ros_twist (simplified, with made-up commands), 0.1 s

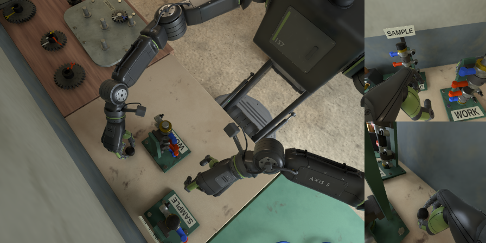R 673 -110 21, -15 31 -94, 91 42 -1, 14, tips 15 26 124, 15 67 125, 6 43 64, -10 40 58, -21 40 52. L 562 91 139, 10 -49 -87, -98 -18 -1, 26, tips 16 -18 107, 16 -76 108, 6 -43 74, -10 -40 66, -21 -39 60. Camera 688 134 796, -27 -26 -93, -78 62 6

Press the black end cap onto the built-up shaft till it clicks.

right_twist: {linear: {x: -0.031, y: -0.004, z: 0.148}, angular: {x: 0.00, y: 0.02, z: -0.26}}
right_gripper: {position: 0.000}
right_thumb: {thumb_x: 0.000, thumb_y: 0.000, thumb_z: 0.000}
right_index: {index_x: 0.000, index_y: 0.000, index_z: 0.000}
right_middle: {middle_x: 0.000, middle_y: 0.000, middle_z: 0.000}
right_ring: {ring_x: 0.000, ring_y: 0.000, ring_z: 0.000}
right_little: {little_x: 0.000, little_y: 0.000, little_z: 0.000}
left_twist: {linear: {x: 0.000, y: 0.000, z: 0.000}, angular: {x: 0.00, y: 0.00, z: 0.00}}
left_gripper: {position: 0.026}
left_thumb: {thumb_x: 0.000, thumb_y: 0.000, thumb_z: 0.000}
left_index: {index_x: 0.000, index_y: 0.000, index_z: 0.000}
left_middle: {middle_x: 0.000, middle_y: 0.000, middle_z: 0.000}
left_ring: {ring_x: 0.000, ring_y: 0.000, ring_z: 0.000}
left_little: {little_x: 0.000, little_y: 0.000, little_z: 0.000}
